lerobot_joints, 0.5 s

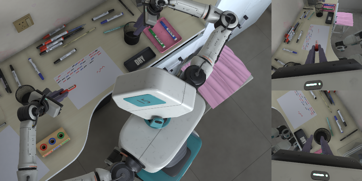R joints 96 89 -88 112 -76 78 -12, 419 -374 905, 24 29 -93, 59 -80 -10, 34. L joints 101 55 -98 104 -55 58 -44, 469 104 942, 5 -67 -74, -99 -10 2, 14. Torso joints 274. Base. Camera 15 337 2335, 14 -30 -94, -80 -60 7
{"right_j1.pos": 96.3, "right_j2.pos": 88.7, "right_j3.pos": -87.7, "right_j4.pos": 112.1, "right_j5.pos": -76.5, "right_j6.pos": 78.0, "right_j7.pos": -11.8, "right_grip.pos": 27, "left_j1.pos": 101.2, "left_j2.pos": 55.4, "left_j3.pos": -97.7, "left_j4.pos": 103.6, "left_j5.pos": -54.9, "left_j6.pos": 58.0, "left_j7.pos": -44.3, "left_grip.pos": 11, "t1.pos": 273.9, "forward.pos": 0.0, "left.pos": 0.0, "turn_left.pos": 0.0}

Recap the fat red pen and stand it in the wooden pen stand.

{"right_j1.pos": 97.1, "right_j2.pos": 103.6, "right_j3.pos": -91.4, "right_j4.pos": 114.8, "right_j5.pos": -90.2, "right_j6.pos": 83.4, "right_j7.pos": 15.0, "right_grip.pos": 27, "left_j1.pos": 116.0, "left_j2.pos": 60.7, "left_j3.pos": -102.2, "left_j4.pos": 105.3, "left_j5.pos": -64.3, "left_j6.pos": 83.9, "left_j7.pos": -36.2, "left_grip.pos": 0, "t1.pos": 273.9, "forward.pos": -0.1, "left.pos": 0.0, "turn_left.pos": 0.0}
